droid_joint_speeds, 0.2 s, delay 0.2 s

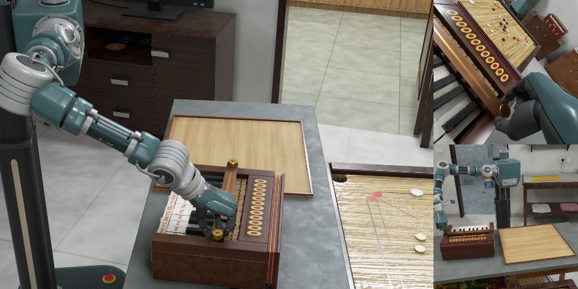R joints 32 103 -60 91 123 -28 -33, 417 -562 145, 1 -1 -100, 100 9 1, 13, tips 16 27 124, 15 66 126, 6 45 69, -10 42 62, -22 41 56. Torso joints 729. Base. Camera 259 -1616 960, 12 86 -49, 99 -13 2

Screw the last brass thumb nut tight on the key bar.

[0.00, 0.00, 0.00, 0.00, 0.00, 0.00, 0.00, 0.98, -0.006, 0.022, 0.001, 0.007, -0.027, -0.005, 0.000, 0.000, 0.000, 0.000, 0.000, 0.000, 0.000, 0.000, 0.000, 0.000, 0.000, 0.000, 0.00]
